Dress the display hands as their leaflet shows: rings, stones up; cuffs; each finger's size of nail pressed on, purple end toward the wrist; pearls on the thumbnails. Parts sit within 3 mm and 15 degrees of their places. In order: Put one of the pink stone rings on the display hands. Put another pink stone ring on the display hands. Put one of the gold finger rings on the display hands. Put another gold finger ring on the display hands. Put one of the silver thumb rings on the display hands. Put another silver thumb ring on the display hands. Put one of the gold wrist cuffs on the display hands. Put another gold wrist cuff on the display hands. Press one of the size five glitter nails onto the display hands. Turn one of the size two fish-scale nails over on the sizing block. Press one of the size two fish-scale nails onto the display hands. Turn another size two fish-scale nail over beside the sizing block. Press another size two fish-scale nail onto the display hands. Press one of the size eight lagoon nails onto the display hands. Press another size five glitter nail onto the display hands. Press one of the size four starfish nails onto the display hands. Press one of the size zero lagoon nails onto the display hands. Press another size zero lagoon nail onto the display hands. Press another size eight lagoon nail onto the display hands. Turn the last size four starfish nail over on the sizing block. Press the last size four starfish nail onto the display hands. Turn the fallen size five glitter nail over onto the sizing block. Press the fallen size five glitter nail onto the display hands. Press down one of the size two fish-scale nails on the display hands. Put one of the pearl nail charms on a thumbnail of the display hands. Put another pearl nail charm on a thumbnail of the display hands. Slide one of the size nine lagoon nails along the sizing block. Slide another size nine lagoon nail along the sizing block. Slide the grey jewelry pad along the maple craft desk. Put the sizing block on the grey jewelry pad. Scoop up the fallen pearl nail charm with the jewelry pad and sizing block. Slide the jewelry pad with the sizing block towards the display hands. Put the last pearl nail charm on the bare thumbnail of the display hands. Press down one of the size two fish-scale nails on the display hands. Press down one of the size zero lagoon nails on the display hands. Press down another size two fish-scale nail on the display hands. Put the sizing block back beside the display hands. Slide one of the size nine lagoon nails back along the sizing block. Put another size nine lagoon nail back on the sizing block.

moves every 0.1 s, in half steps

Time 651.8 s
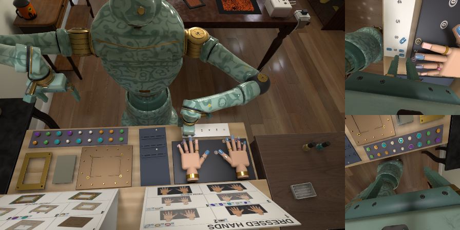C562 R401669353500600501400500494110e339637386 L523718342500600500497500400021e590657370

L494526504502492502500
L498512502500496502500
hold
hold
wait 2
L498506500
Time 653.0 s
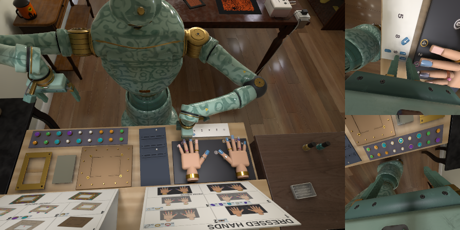C562 R401669353500600501400500494110e339637386 L522726342499600500501500400021e589662369

hold
hold
L500500500500500500493
hold
hold
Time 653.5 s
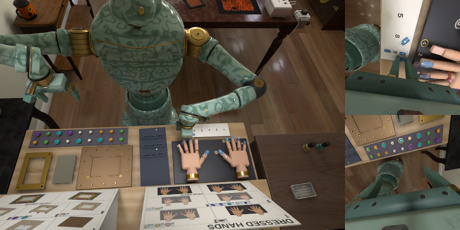C562 R401669353500600501400500494110e339637386 L522726342499600500501500400015e589662369

hold
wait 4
L500488502
L500474502500504500500
L500460500500522500500
L498450498502544498500
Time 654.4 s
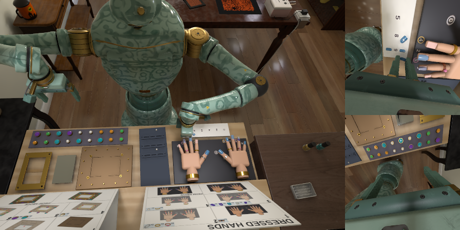C562 R401669353500600501400500494110e339637386 L522719342499600500489500401015e589659369

L498450494502564498500
L496458490504574498500
L496470488502578496500
L494480484500580496500
L493488482500580494500
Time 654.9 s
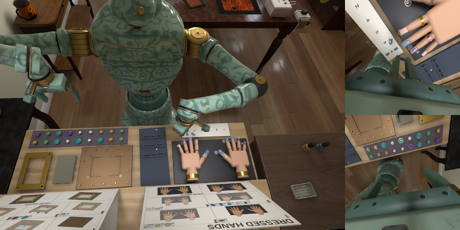C562 R401669353500600501400500494110e339637386 L520711339503600501426503433015e587656366

L491494482500580494500
L491498480500580494500
L491500478500580496500
L491502478498580496500
L491502478498580496500
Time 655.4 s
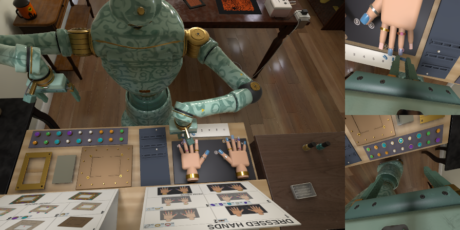C562 R401669353500600501400500494110e339637386 L518711333507600496400507503015e582661362

L491502480498580494500
L491502480498580494500
L493502478498580496500
L493502478498578496500e490538500
L493502482498568496500
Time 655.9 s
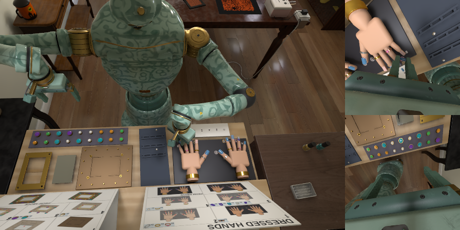C562 R401669353500600501400500494110e339637386 L516711327506599489429512570015e579669361

L494502486500556496500
L496500490500540498500
L498500494498524498500
L498500498498512500500
hold
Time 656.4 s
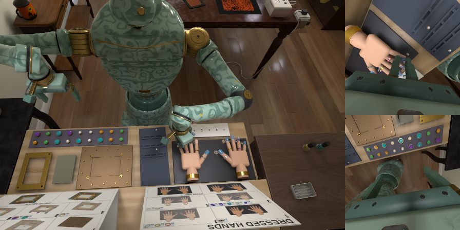C562 R401669353500600501400500494110e339637386 L515712325504599487451513586015e578673361

hold
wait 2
L502506502
L502514504
L502516502
L500510502
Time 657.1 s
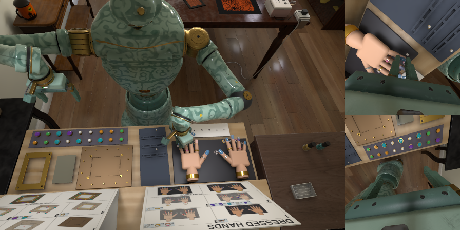C562 R401669353500600501400500494110e339637386 L516714325504599487451513586015e578675362

L500504500
L500502500500500498503
L500500502
L500498502500500500500
hold
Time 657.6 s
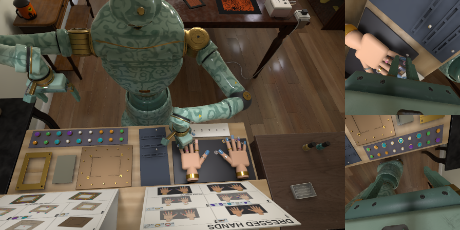C562 R400669353500600501400500494110e339637386 L515715325504599487451514586018e578675362

hold
hold
hold
L500494502506500502500
L498488502512500506500
L498490500516500508500
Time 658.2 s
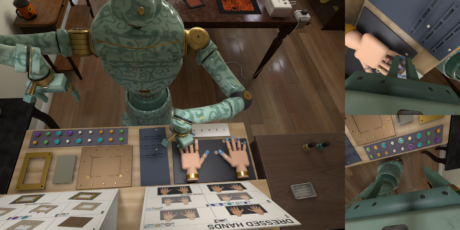C562 R401669353500600501400500494110e339637386 L515713325502600493451507587018e578674361

L498494500518500507500
hold
hold
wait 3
L498500500
hold
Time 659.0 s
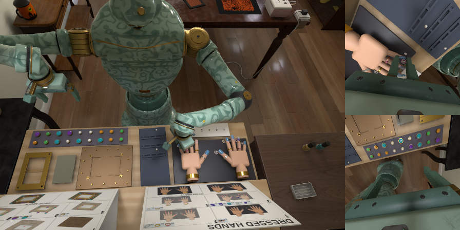C562 R401669353500600501400500494110e339637386 L515713325499600499451500587018e577673360

hold
L500500500502500500481
hold
hold
hold
hold
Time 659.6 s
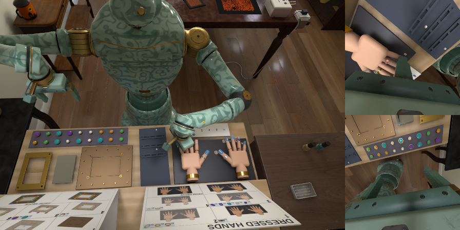C562 R401669353500600501400500494110e339637386 L515713325499600500451499587000e577673360

L500502502
L500506502498504500500
L500506502500510500500
L502502500500512500500
L502502500500512500500
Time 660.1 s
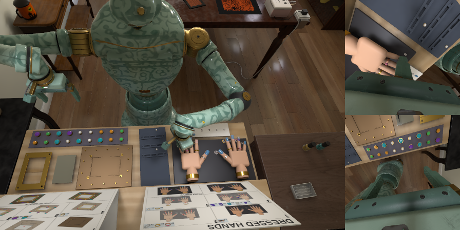C562 R400669353500600501400500494110e339637386 L515714325499600500457500590000e577674361

L502504500500508500500
L500504502500504500500
hold
hold
hold
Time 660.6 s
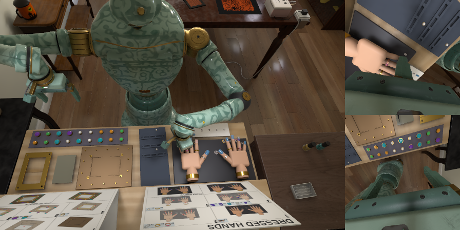C562 R400669353500600501400500494110e339637386 L515714325499600500459500591000e577675361

hold
hold
L502494502
L506484506500498500525
L519478519500488500500
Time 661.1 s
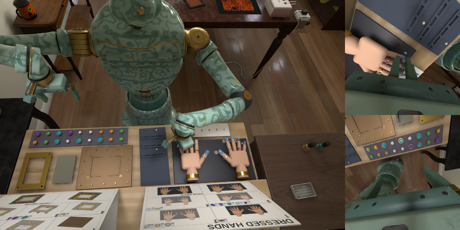C562 R400669353500600501400500494110e339637386 L516712326499600500458500591025e577674361

L535482537500476500500
L552490553500464500500
L562498562500458500500
L560510560502458500500
L549522551502462500500
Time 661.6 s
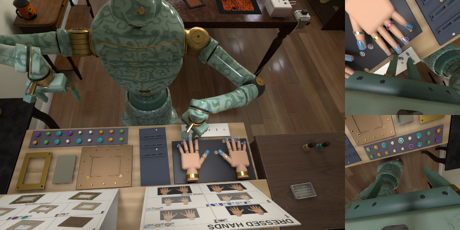C562 R401669353500600501400500494110e339637386 L530712340499600499429500571025e592669374

L531536531502472500500
L514542516500484500500
L506534508500492500500
L504520504500496500500
L502508500
